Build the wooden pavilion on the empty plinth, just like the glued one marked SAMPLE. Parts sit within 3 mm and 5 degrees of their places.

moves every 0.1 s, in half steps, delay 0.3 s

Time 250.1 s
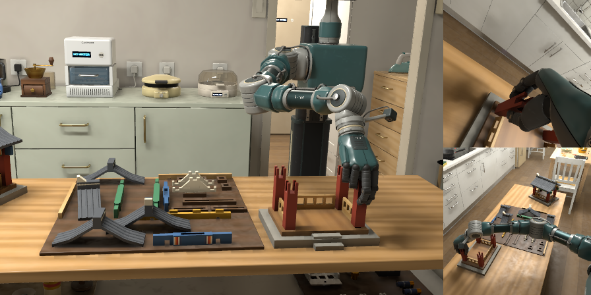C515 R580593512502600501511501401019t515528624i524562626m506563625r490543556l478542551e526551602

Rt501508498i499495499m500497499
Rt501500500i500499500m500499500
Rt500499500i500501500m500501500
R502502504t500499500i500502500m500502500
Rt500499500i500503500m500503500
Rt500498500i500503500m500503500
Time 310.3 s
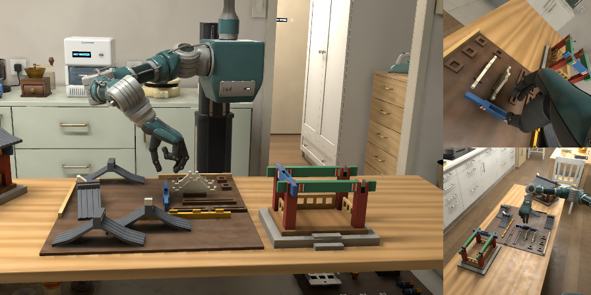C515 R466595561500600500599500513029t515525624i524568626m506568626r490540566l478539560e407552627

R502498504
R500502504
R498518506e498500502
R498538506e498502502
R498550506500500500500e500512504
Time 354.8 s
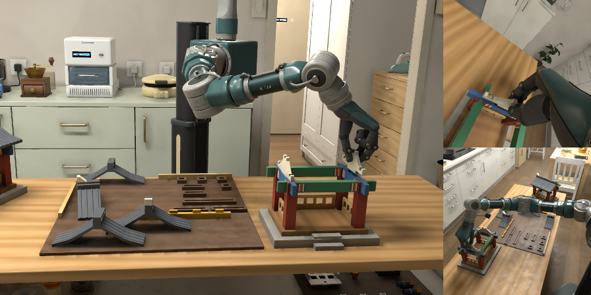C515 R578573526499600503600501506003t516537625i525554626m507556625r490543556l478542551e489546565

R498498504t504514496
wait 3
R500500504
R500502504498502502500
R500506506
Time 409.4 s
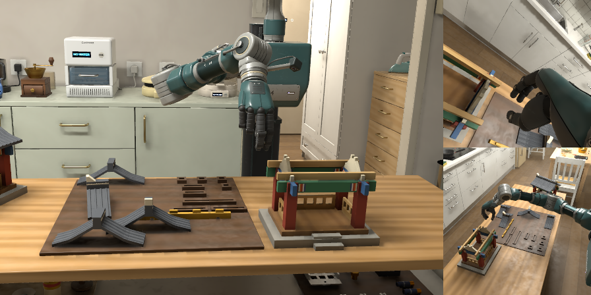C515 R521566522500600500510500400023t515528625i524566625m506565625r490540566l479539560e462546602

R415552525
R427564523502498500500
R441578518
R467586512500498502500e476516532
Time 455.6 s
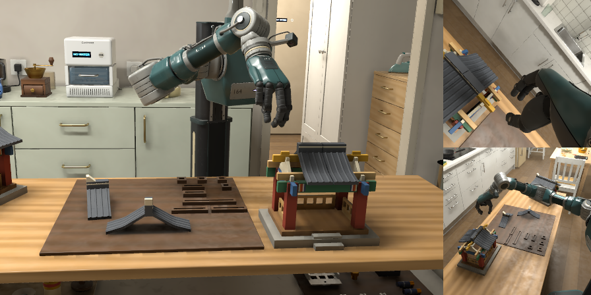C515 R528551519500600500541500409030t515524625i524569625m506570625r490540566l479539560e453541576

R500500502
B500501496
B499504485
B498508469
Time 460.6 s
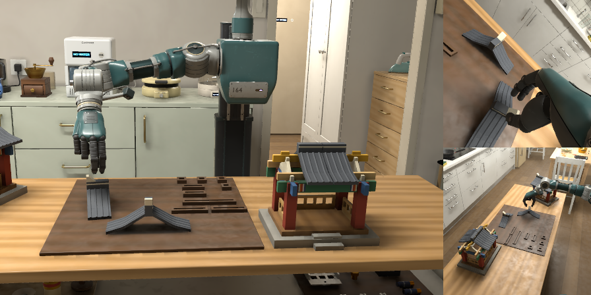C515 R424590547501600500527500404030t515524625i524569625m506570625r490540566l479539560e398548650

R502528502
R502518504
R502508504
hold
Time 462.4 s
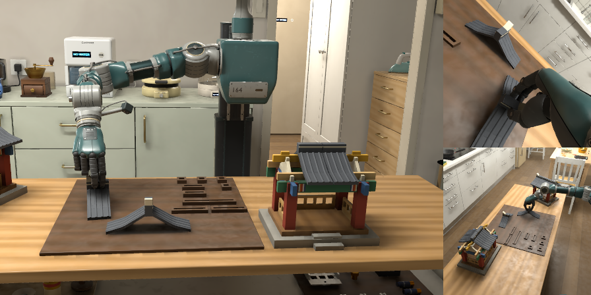C515 R423600547502600501527500404014t515533625i524562625m506562625r490540565l479539559e398549651

R508448499r500500497
R518432499
R536422494500502500500m499493497r500501497l500500498
R553418489500504500500
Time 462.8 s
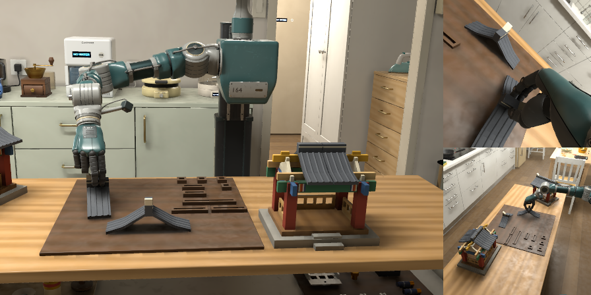C515 R423598547502600501527500404013t515534624i524562625m507562625r490540561l479539556e398549651

R569420486
R579428483500504502500r500501498l500501498
R587438482498504502500
R591446480498506502500e535496444
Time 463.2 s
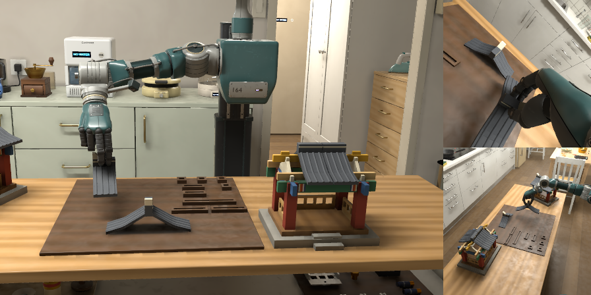C515 R430583546502600501526500403013t515534624i524562625m506562625r490541558l479540553e399547647

R595450480r499501499l500501499
R597454480500504500500
R597460480500504500500
R597464480
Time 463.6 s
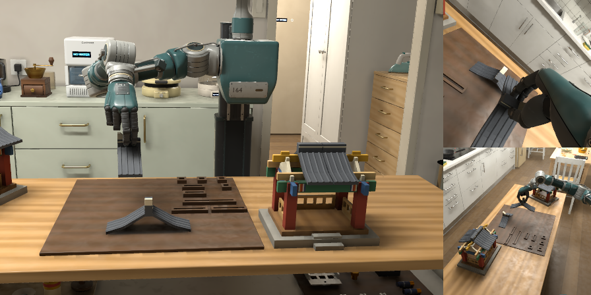C515 R447570542501600500523500403013t515534624i524562625m506562625r490542557l479541551e406547636

R599466480500504502500
R601468480
R603468479498504500500
R601472480
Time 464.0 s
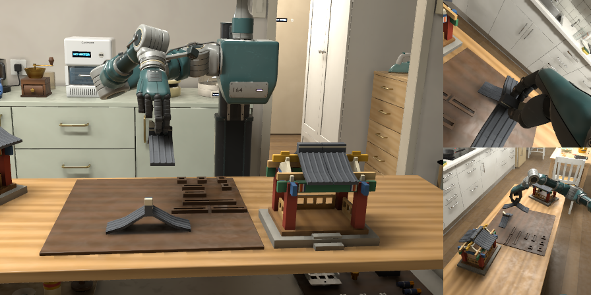C515 R467561537501600500520500402013t515534624i524562625m506562625r490542556l478542551e417546622

R597476480498502500500e573478453
R591478482e568476462
R579480485498502502500
R567484488
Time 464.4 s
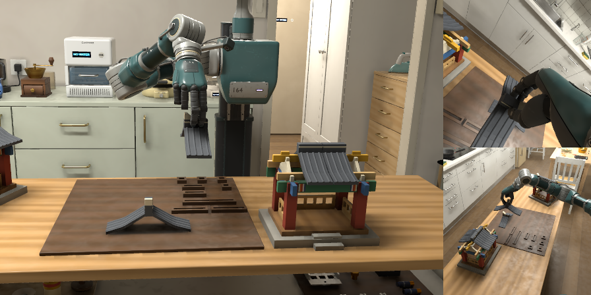C515 R488555532501600500518500402013t515534624i524562625m506562625r490542556l478542551e432544610

R546488493
R522494499
hold
hold
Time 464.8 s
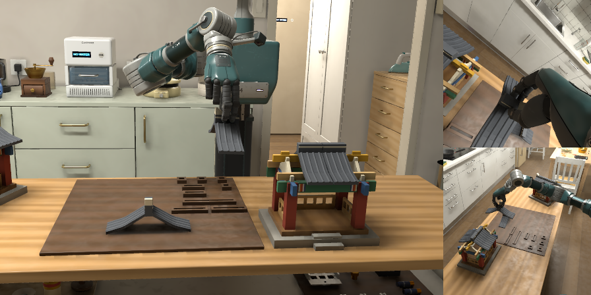C515 R504551529500600500517500401013t515534624i524562625m506562625r490542556l478542551e446539603

hold
hold
hold
hold
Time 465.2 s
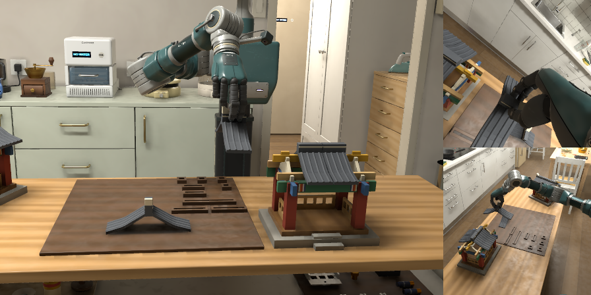C515 R508550528500600500517500401013t515534624i524562625m506562625r490542556l478542551e448539602

R534502496500502500500
R567506488500502498500
R595510482
R603514479498502500500
R595520482498504500500
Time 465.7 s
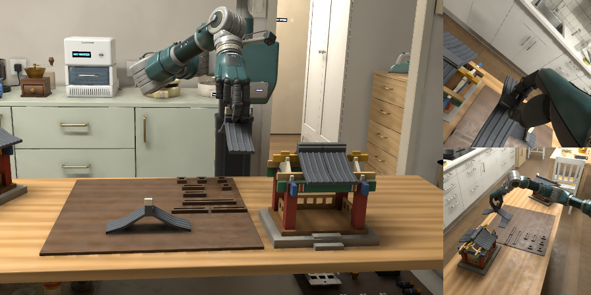C515 R512551527500600500516500401013t515534624i524562625m506562625r490542556l478542551e450538602

R579526487498504498500
R548536493e538510498
R518542499e510516499
R502528502
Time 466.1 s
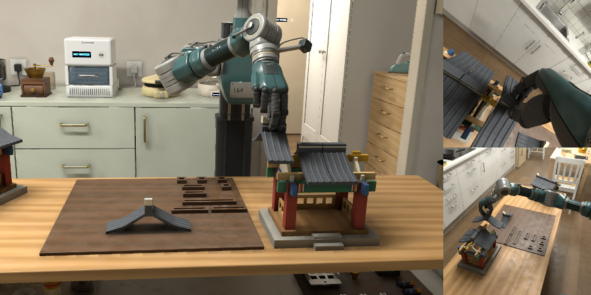C515 R532555522501600500514500401013t515534624i524562625m506562625r490542556l478542551e467537598

R500510504
hold
hold
R502498502
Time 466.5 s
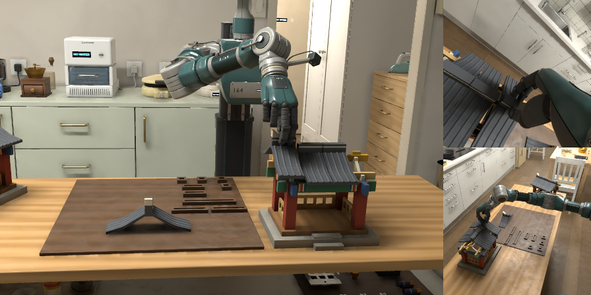C515 R536562521502600499513499401013t515534624i524562625m506562625r490542556l478542551e471540598

R506500502500500502500
R510504503
R512506503
R508506503
R504506504
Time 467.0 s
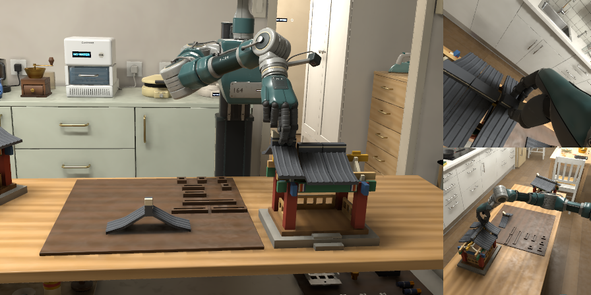C515 R536562521502600499513499401013t515534624i524562625m506562625r490542556l478542551e472540598

R500508504
R500510502
R500508502500502498500t500513496r500501500
R500508502502502494500
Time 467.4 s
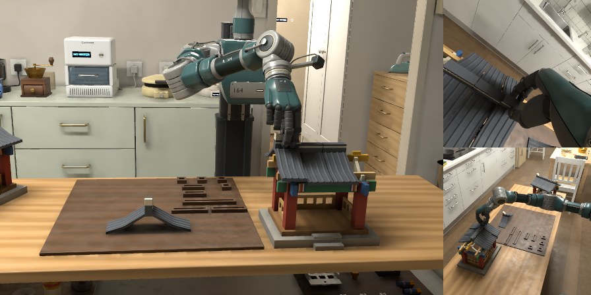C515 R538564522501600499514499401013t515534624i524562625m506562625r490542556l478542551e473541598

hold
hold
R502502504
hold
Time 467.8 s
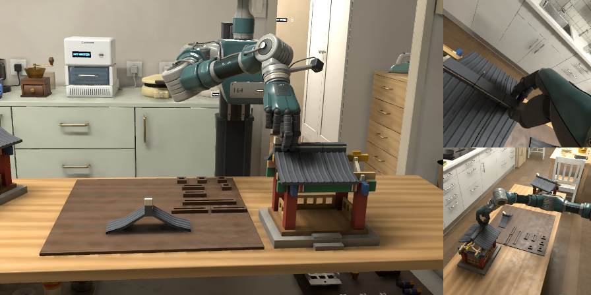C515 R538565521502600499513499401013t515534624i524562625m506562625r490543556l478542551e472542598

Rt501511497i499494499m500494498
Rt500505499i500498499m500497499
R502502502t500499500i500501500m500501500
Rt500499500
Rt500499500i500502500m500502500
Rt500498500i500502500m500502500
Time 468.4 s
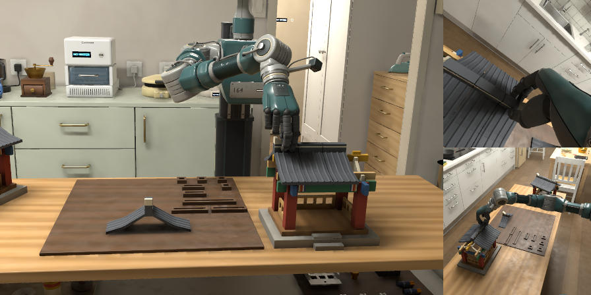C515 R538566521504600500513499401014t515533625i524562625m506562625r490543556l478542551e472543598

Rt500495500i500505500m500504500
Rt500493500i500505500m500505500r500500503l500499501
Rr500499504l501498505
Rr500498507l500498504
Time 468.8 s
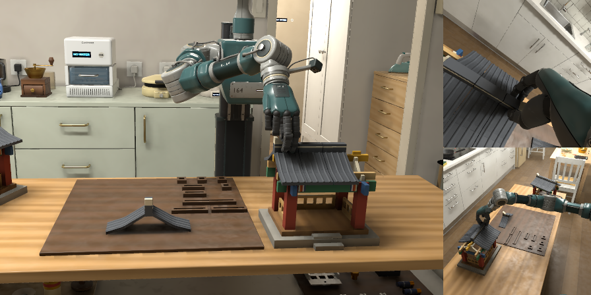C515 R538566521504600500513500401019t514531625i524565625m506565625r490543556l478542551e472543598

Rt501499500r500499504l500499503
Rr500500503l501499503
Rr500500502l501499503
R502482504r500500502
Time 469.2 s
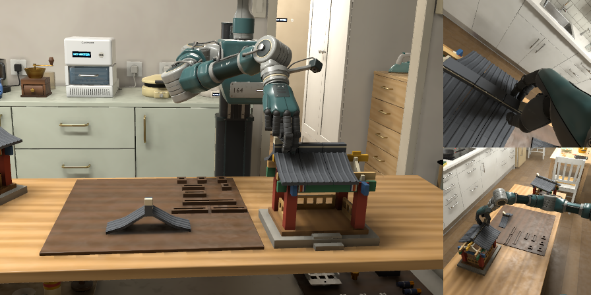C515 R538566521504600500513500401030t514525625i524569625m506569625r490541562l478539555e472543598

R500462504l500500502
R492444503500506500500r500499501
R480436503500514502500
R462444502500524502500r500499501
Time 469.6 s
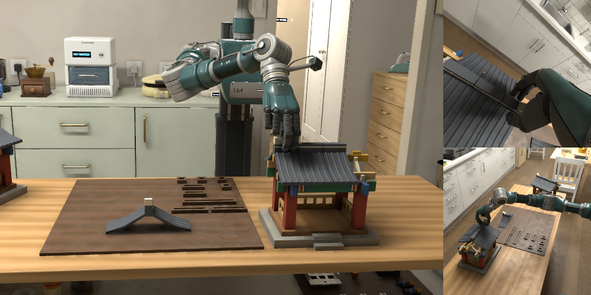C515 R538565521504600500513500401030t515524625i524569625m506569625r490541564l479538558e472542598

R446458501500532504500
R430472500500536504500
R424476503500534504500e466482504
R426482503500528504500
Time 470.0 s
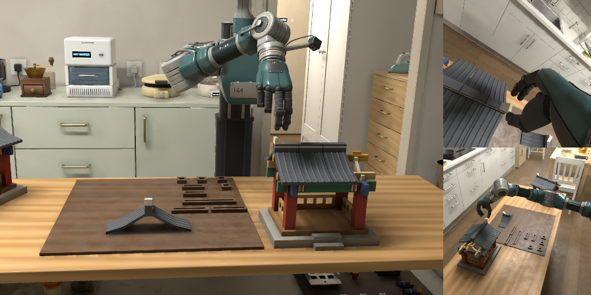C515 R532552522503600500500500400030t515524625i524569625m506569625r490540566l479539559e472536598

R436486504500520504500
R462492502
R486496503500504500500
hold
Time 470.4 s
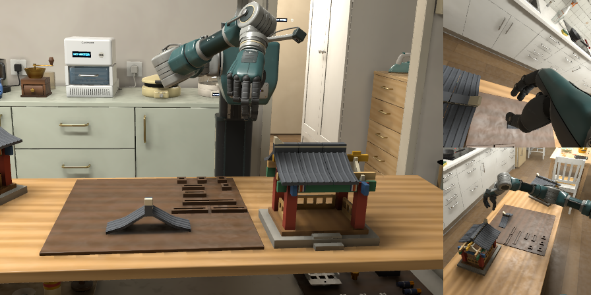C515 R516548521500600500478500403030t515524625i524569625m506569625r490540566l479539559e465532598

hold
R502500502
B503507500
B508520500
